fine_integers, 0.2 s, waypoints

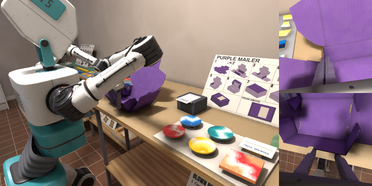R 363 -10 59, 14 27 -95, -6 -96 -28, 60. L 561 132 62, 67 -6 -74, -9 -100 1, 2. Base. Camera -133 -814 460, 60 72 -35, 74 -66 -8
36292,-976,5854,-28572,1102,-1859,5961,56091,13178,6229,28933,-1230,11129,216,0,0,0

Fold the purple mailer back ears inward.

39345,-1250,6255,-28585,1135,-1885,5960,55360,13240,6025,28224,-1102,12877,0,1,4,5
